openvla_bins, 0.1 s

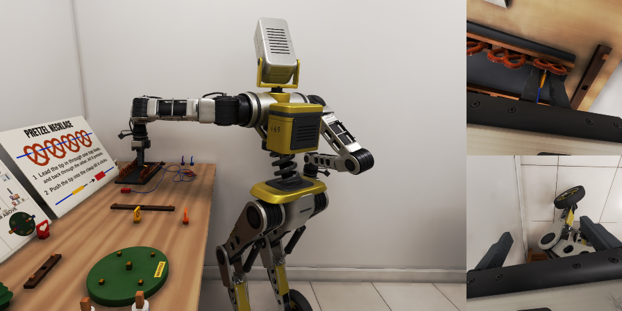R 377 214 1302, -2 96 28, 27 27 -92, 110. L -453 35 1257, -6 96 27, -3 -28 96, 17. Base. Camera 1208, 4 -96 -27

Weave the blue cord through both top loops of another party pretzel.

128 128 128 128 128 128 255 131 128 128 128 128 128 40 128 128 128
